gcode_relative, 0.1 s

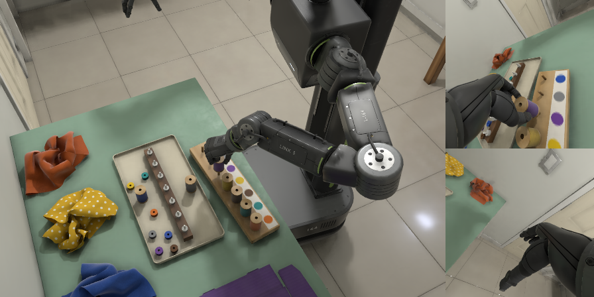R 494 -281 248, 0 0 -100, 100 0 0, 81, tips 13 -10 103, 18 89 104, 3 90 105, -11 90 102, -24 88 86. L 402 232 99, 0 0 -100, -87 49 0, 15, tips 12 -19 105, 13 -55 106, 5 -37 53, -8 -35 48, -18 -35 43. Base. Camera 594 910 1065, -18 -58 -79, -96 29 0

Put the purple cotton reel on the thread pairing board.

T2 G91 G1 X0.5 Y-0.1 Z-2.8 A0.0 B0.0 C0.0 S0.2
